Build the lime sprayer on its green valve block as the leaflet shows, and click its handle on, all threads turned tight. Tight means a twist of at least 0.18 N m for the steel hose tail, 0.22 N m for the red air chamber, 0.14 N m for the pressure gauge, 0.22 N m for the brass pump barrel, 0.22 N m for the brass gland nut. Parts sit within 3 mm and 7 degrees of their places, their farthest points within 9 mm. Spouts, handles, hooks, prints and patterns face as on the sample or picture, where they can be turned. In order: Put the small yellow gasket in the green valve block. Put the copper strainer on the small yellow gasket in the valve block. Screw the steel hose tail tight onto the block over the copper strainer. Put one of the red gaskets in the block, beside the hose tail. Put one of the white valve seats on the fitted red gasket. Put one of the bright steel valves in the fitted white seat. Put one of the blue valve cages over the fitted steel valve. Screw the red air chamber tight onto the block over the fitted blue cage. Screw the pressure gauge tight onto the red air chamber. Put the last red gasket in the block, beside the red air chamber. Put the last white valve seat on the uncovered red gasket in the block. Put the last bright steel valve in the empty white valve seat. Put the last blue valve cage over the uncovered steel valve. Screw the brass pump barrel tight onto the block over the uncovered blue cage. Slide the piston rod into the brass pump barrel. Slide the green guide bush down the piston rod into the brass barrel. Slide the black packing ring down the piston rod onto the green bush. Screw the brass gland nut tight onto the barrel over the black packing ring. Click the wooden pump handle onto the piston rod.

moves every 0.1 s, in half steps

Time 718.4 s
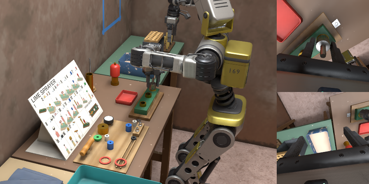C528 R559685766500600500469500405110e627641787 L533735714500600500591500542043e512664647

L500500500500396500500
L500500500500396500500
L500500500500394500500e500500500
L500500500500394500500
L500500500500396500500
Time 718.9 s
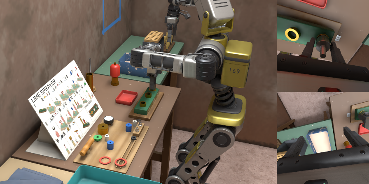C528 R559685766500600500469500405110e627641787 L533735714500600500518500598043e512665647

L500500500500396500500e500500500
L500500500500394500500
L500500500500394500500
L500500500500396500500
L500500500500396500500e500502500
